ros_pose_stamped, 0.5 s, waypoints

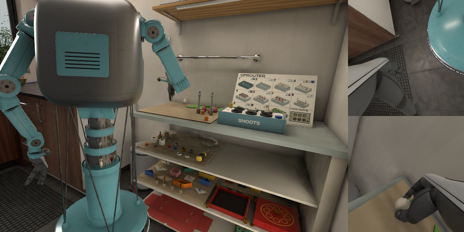R 561 -372 815, 0 0 -100, 95 -31 1, 16, tips 15 24 125, 15 67 125, 6 43 66. L 28 340 444, -54 17 -83, -84 -1 54, 96, tips 15 12 123, 21 -106 124, 4 -106 125. Base. Camera -840 -263 1007, 97 -10 -23, -9 -100 4
right_pose: {position: {x: 0.5607, y: -0.3718, z: 0.8147}, orientation: {x: 0.809, y: 0.588, z: 0.001, w: 0.003}}
right_gripper: {position: 0.0161}
right_thumb: {thumb_x: 0.0154, thumb_y: 0.0242, thumb_z: 0.1246}
right_index: {index_x: 0.0148, index_y: 0.0670, index_z: 0.1254}
right_middle: {middle_x: 0.0064, middle_y: 0.0434, middle_z: 0.0662}
left_pose: {position: {x: 0.0282, y: 0.3402, z: 0.4436}, orientation: {x: 0.662, y: -0.689, z: -0.258, w: 0.142}}
left_gripper: {position: 0.0960}
left_thumb: {thumb_x: 0.0152, thumb_y: 0.0120, thumb_z: 0.1231}
left_index: {index_x: 0.0212, index_y: -0.1057, index_z: 0.1242}
left_middle: {middle_x: 0.0041, middle_y: -0.1062, middle_z: 0.1253}
base: {forward: 0.0000, left: 0.0000, turn_left: 0.000}

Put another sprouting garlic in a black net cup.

right_pose: {position: {x: 0.4962, y: -0.4253, z: 0.8669}, orientation: {x: 0.865, y: 0.501, z: 0.001, w: 0.002}}
right_gripper: {position: 0.0015}
right_thumb: {thumb_x: 0.0153, thumb_y: 0.0305, thumb_z: 0.1227}
right_index: {index_x: 0.0156, index_y: 0.0609, index_z: 0.1240}
right_middle: {middle_x: 0.0063, middle_y: 0.0435, middle_z: 0.0662}
left_pose: {position: {x: 0.0279, y: 0.3403, z: 0.4436}, orientation: {x: 0.662, y: -0.689, z: -0.258, w: 0.142}}
base: {forward: -0.0001, left: -0.0001, turn_left: 0.000}
